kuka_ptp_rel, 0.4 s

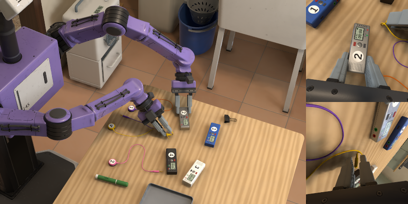R joints 90 -21 78 56 23 89 -65, 588 193 26, 73 -3 -69, 56 60 57, 16. L joints 128 5 -27 86 92 -74 75, 595 328 20, 34 -55 -77, -85 -53 0, 37. Torso joints 616. Camera 1136 -936 1530, -32 60 -73, 87 49 2

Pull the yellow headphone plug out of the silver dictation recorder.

R: PTP_REL {A1 1.79, A2 0.54, A3 0.83, A4 1.04, A5 0.84, A6 1.14, A7 -0.99}
L: GRIP(27.1)
